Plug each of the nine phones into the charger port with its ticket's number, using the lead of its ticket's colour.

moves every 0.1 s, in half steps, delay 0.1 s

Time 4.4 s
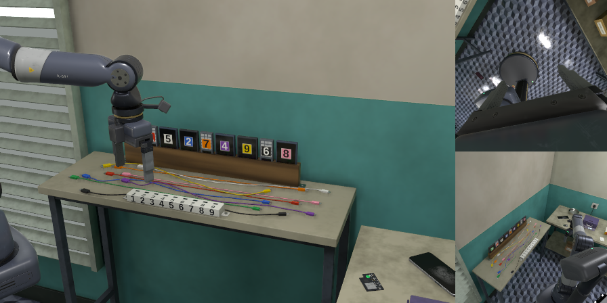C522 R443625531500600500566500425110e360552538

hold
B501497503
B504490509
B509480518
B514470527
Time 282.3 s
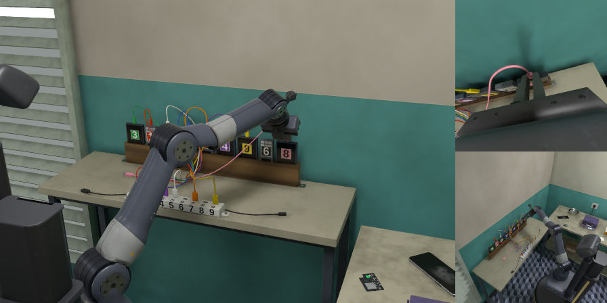C522 R545653652527571565592500462010e462621563

R498494497502500499500
hold
hold
R499498498
R499498498502500499510
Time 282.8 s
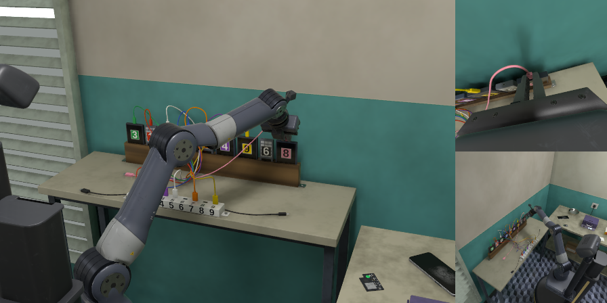C522 R544653652527571565592500462010e462621562

hold
hold
hold
R499498498
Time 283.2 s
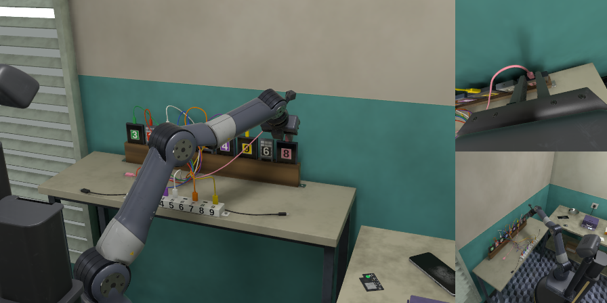C522 R544653652527570566592500462020e462621562

R495488491
R491474482498500501526
R481452469495506503500
R469438460491510508500
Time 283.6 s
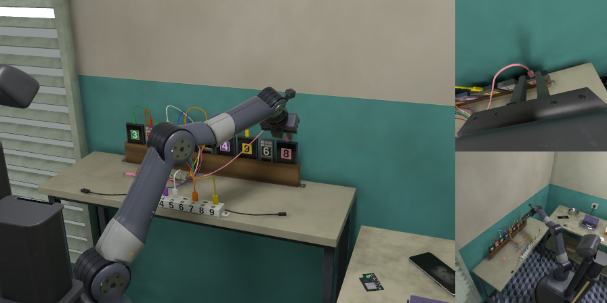C522 R543649649527571565592500461027e460619560

R446428462489514513500
R428432471488520522500
R413440485490522525500
R407454501491520527500
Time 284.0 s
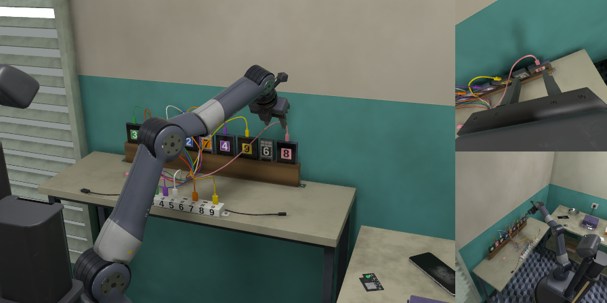C522 R530634643525579556586508450046e453614559

R401464511494520529500
R397468519495520531500
R398472520497518530500
R398478525499518529500
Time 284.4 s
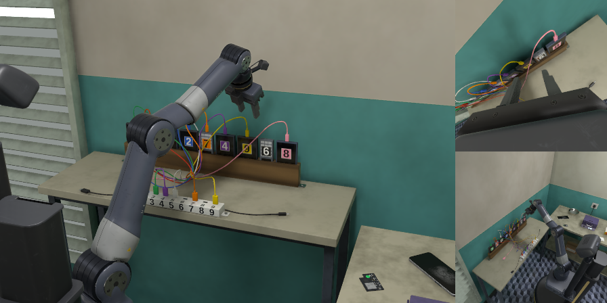C522 R509626645516586549574523437046e447613561

R395480527501520528500
R396484529501520528500
R398486529501522528500
R399490531498522527500
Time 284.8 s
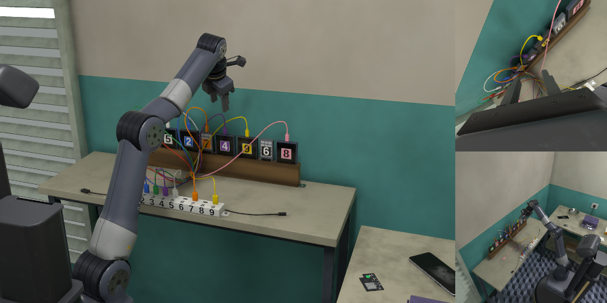C522 R486623652505588548557537427046e441612563

R397492530498522527500
R399496531500522526500
R401498530500522526500
R401502530499524529500
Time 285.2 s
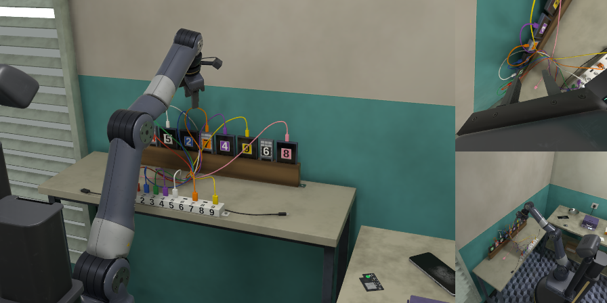C522 R467621658497588547538544419046e436611565

R407508529496524528500
R407512529495524526500
R416520528493522527500
R421524525492522529500
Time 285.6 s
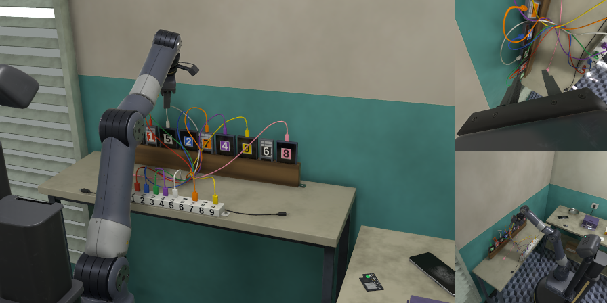C522 R443624666486588546510547412046e429611568

R425532523491522527500
R430538519489520528500
R440546518487516529500
R450556514486516530500
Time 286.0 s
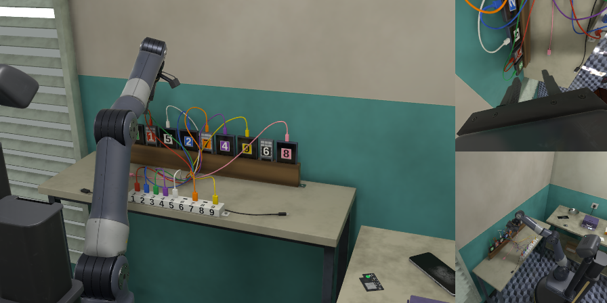C522 R429630671476587542489541409046e426612570

R458564512486514530500
R465570508486510530500
R474578507484508531500
R483586503484506531500
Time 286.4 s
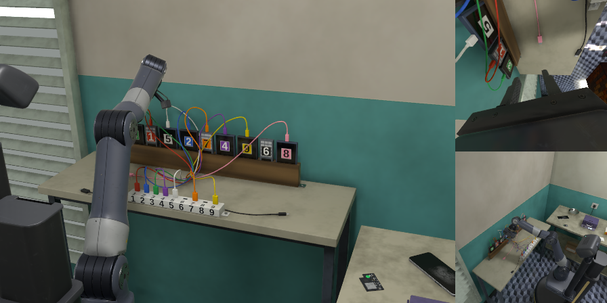C522 R418647674458584535470523407046e426614573

R491596501486504530500
R495598499487504529500
R496592498490502525500
R496584498494502520500
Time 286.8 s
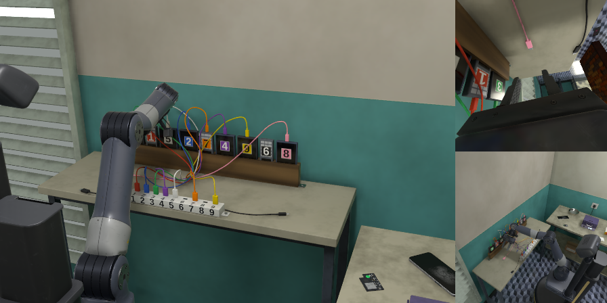C522 R416665675443577528464507407046e429616577

R497560499497502514500
R497538499500502507500
R499516498
hold
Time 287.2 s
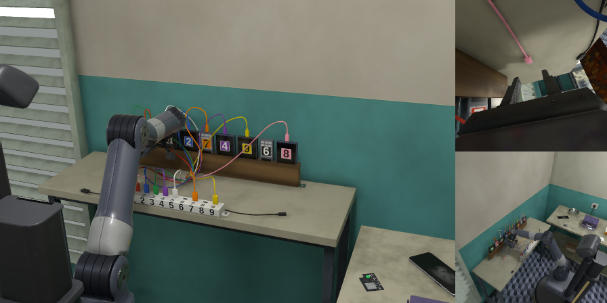C522 R415680675434571527462500407046e431619580

R499498498500500500500
R499498498
R499498498500500500474
R496506500
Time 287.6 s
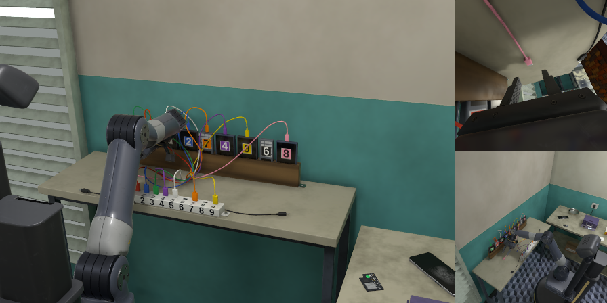C522 R415680675434571527462500407043e431619580

R488518503500498500500
R479532508500494500500
R476540510500494500500
R483534506500496500500
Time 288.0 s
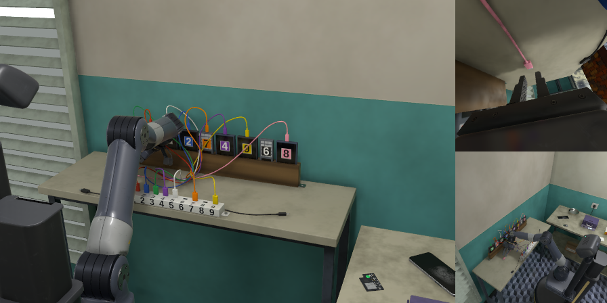C522 R411687677434571524465500406020e431622584

R491526501
R497518499
R499514498
R501508497
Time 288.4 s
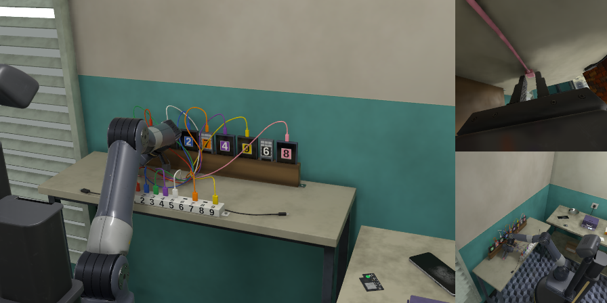C522 R409691678433571524466500406020e430623586

hold
hold
R502498499500500500480
hold
R501498497
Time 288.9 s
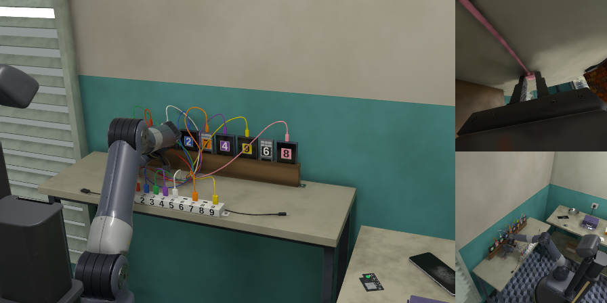C522 R409692678433571524466500406016e430623586

hold
hold
hold
R501486497
R501470497
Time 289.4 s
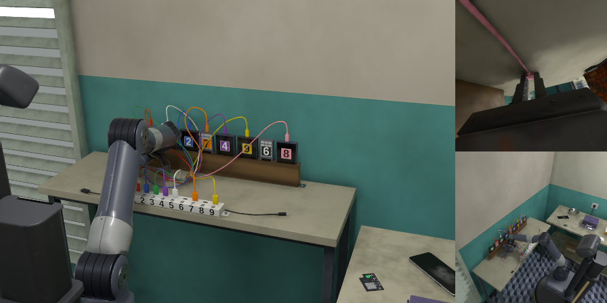C522 R409692678433571524466500406015e430623586

R500444500
R500420500502498499500
R499404498
R499398498503498501500
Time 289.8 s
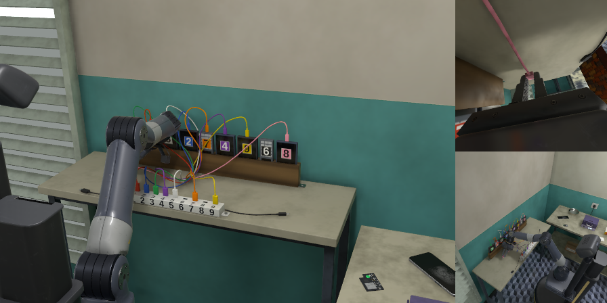C522 R409678678434571524467501406015e430621583

R502396499504496500500
R503394498507496496500
R506394494507494493500
R510398489511490491500
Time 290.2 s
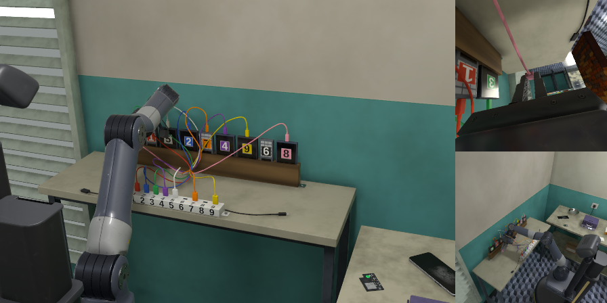C522 R410655678435572525469505405015e429619581

R522408482517488485500
R533426473519486481500
R541444463519484477500
R546462460518482475500
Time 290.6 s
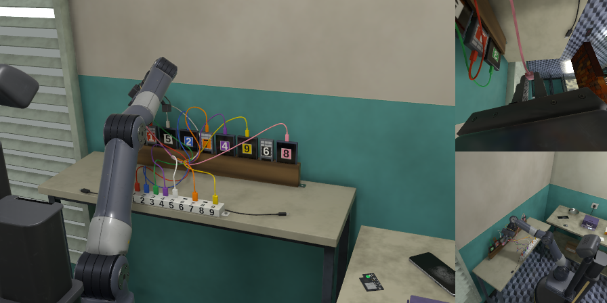C522 R415637673442576528480520404015e430617578

R551474457518482475500
R553480453517484473500
R554484450517484473500
R556490449517484473500
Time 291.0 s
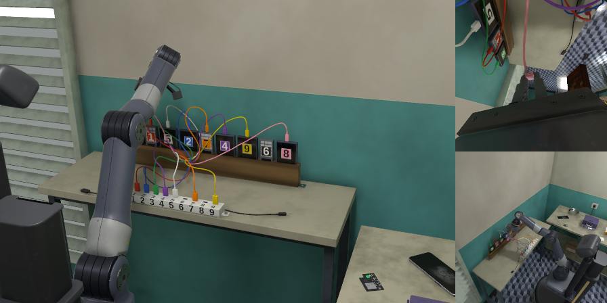C522 R425632665452582531496533406015e430613571

R558494448514482473500
R558494448513482471500
R558498448513482471500
R556500447513482471500
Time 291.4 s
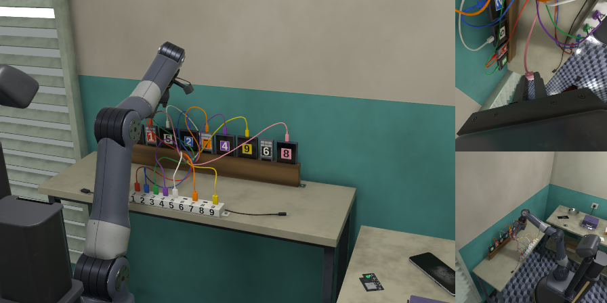C522 R437631654465587535516542411015e429608559

R556504447511482472500
R553506449511484472500
R551508450511484472500
R550512448510482470500
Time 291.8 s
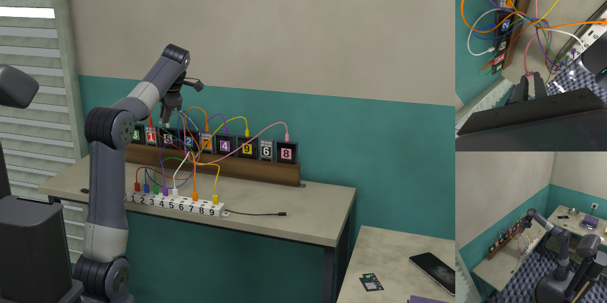C522 R451632642480589540539545420015e426603544

R550516451507482470500
R548520452507482470500
R545524451508484471500
R545528451508484471500
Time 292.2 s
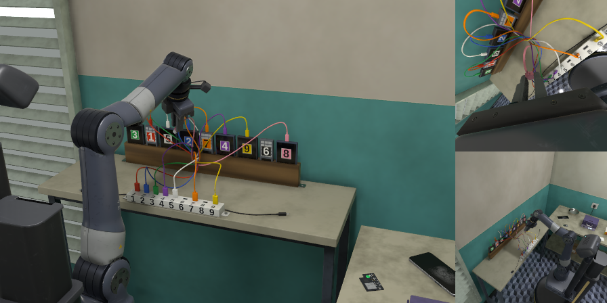C522 R461636631495589544559539429015e421601533

R540534454507484470500
R538540455507484470500
R537546456509484469500
R533552459510484470500
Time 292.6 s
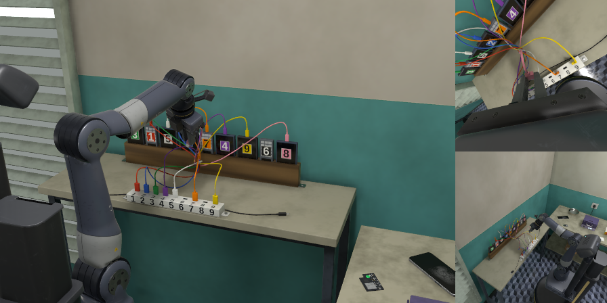C522 R470644621508586550575528440015e414601524

R530562461510484470500
R524570467508484471500
R519582470508484471500
R517588473508484471500
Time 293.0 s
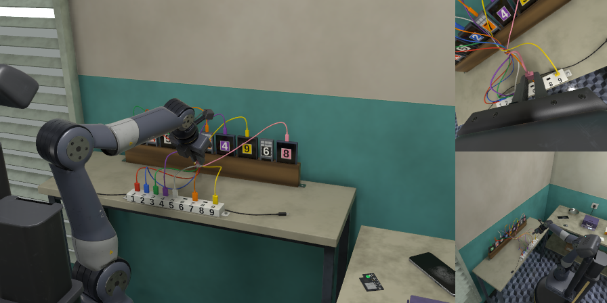C522 R476657614519580557585516450015e409602518

R510588482509486476500
R506580491507490481500
R504560500504492488500
R503536505501494495500
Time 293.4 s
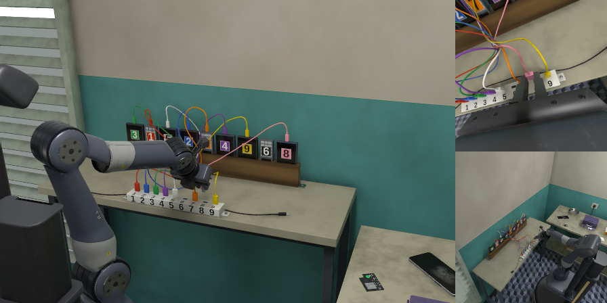C522 R478677610527571565592502461015e408602519

R502516503501498497500
hold
hold
hold
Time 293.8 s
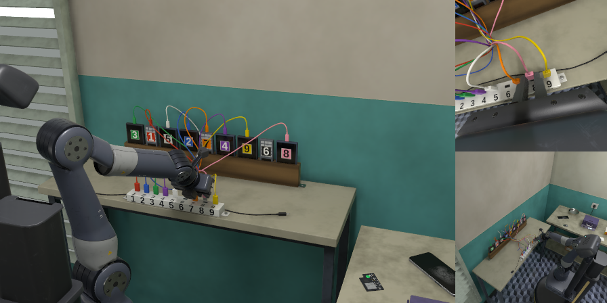C522 R479681611527570566593500462015e409602520

hold
hold
R501500502
hold
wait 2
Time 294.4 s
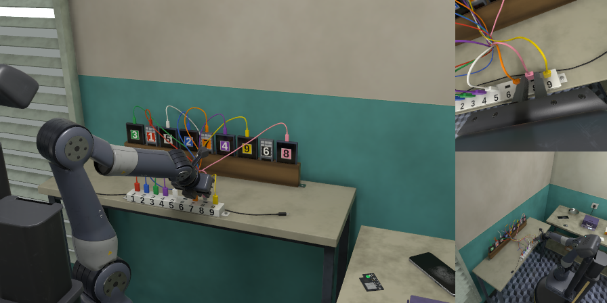C522 R479680611527570566593500462015e409602520

R500506500
R501512497
R501512497
R500510500
R500510500
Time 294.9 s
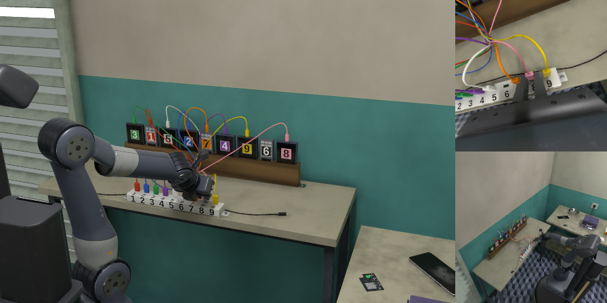C522 R479683611527570566592500462015e410601521

R500508500
R500508500
hold
hold
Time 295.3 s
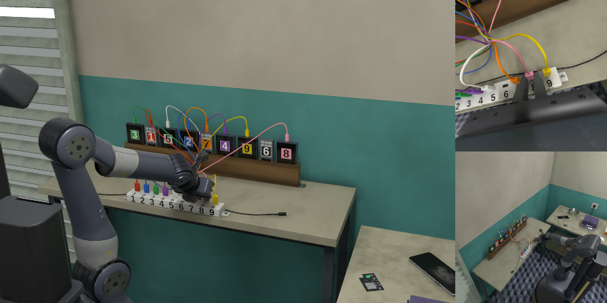C522 R479683611527570566592500462015e410601521

R500514500497500502500
R500520500495500503500
R500528500
R500532500493500504500
R500530500
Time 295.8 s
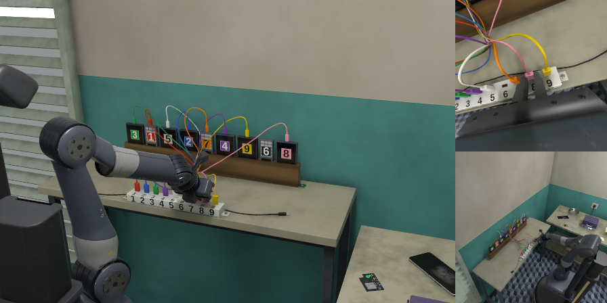C522 R479684611527570566592500462015e411601522

hold
R500514500497498502500
R500506500
R500500500498500501500
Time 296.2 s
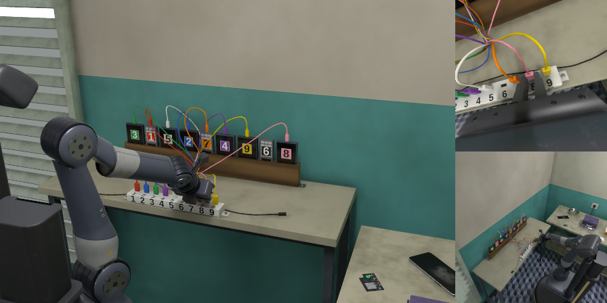C522 R479685611527570566593500462015e411601522

R500498500
R500496500
hold
hold
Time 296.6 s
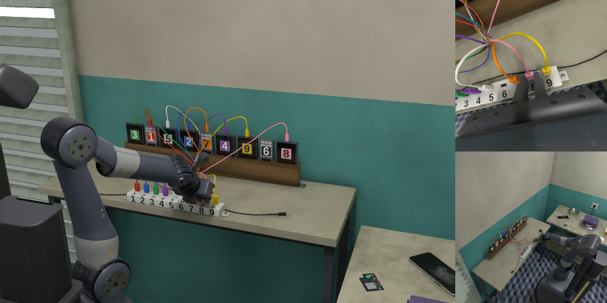C522 R479685611527571565592500462015e411601521

R500498500
R500498500502500499510
R500498500502500499508
hold
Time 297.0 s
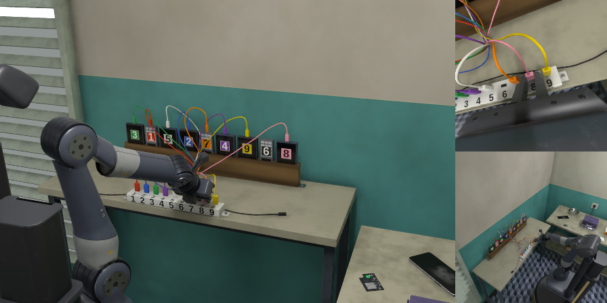C522 R479684611527570566592500462023e411601521

hold
R499500498
R498490492
R497476488499500503523
R496450486497502507500
